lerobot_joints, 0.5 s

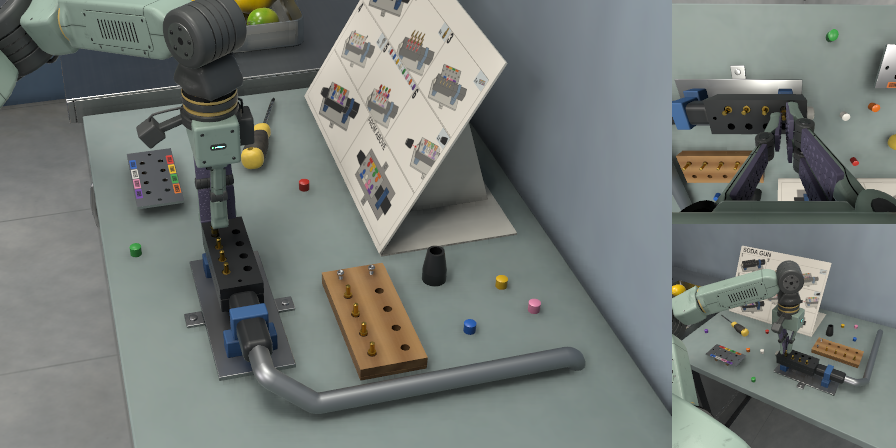R joints -59 107 67 109 66 105 123, 647 7 101, 0 0 -100, -2 100 0, 4. Torso joints 583. Camera 521 -1103 905, 19 78 -60, 97 -24 0
{"j1.pos": -58.8, "j2.pos": 107.0, "j3.pos": 67.2, "j4.pos": 108.6, "j5.pos": 66.0, "j6.pos": 105.2, "j7.pos": 122.7, "grip.pos": 4, "t1.pos": 583.2}

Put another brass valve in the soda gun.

{"j1.pos": -59.1, "j2.pos": 106.0, "j3.pos": 68.2, "j4.pos": 109.9, "j5.pos": 67.1, "j6.pos": 104.2, "j7.pos": 122.3, "grip.pos": 0, "t1.pos": 583.2}
